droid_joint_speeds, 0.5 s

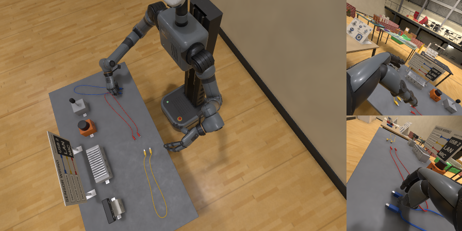R joints 12 37 -22 98 71 -60 -33, 529 -167 36, -8 20 -98, 58 80 12, 21, tips 17 28 124, 25 65 125, 6 65 125, -13 40 67. L joints -9 23 56 138 74 -83 53, 416 450 401, 56 -70 -44, -78 -62 -2, 96, tips 17 13 122, 29 -106 123, 6 -107 125, -18 -107 121. Torso joints 709. Base. Camera 509 670 1287, -17 -32 -93, -84 55 -4

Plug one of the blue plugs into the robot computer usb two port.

[0.01, -0.04, -0.03, -0.10, 0.00, 0.05, -0.07, 0.78, 0.000, 0.000, 0.000, 0.000, 0.000, 0.000, 0.000, 0.000, 0.000, 0.000, 0.000, 0.000, 0.00, 0.00, 0.00, 0.00, 0.00, 0.00, 0.00, 0.00, 0.000, 0.000, 0.000, 0.000, 0.000, 0.000, 0.000, 0.000, 0.000, 0.000, 0.000, 0.000, 0.000, 0.000, 0.000, 0.000]
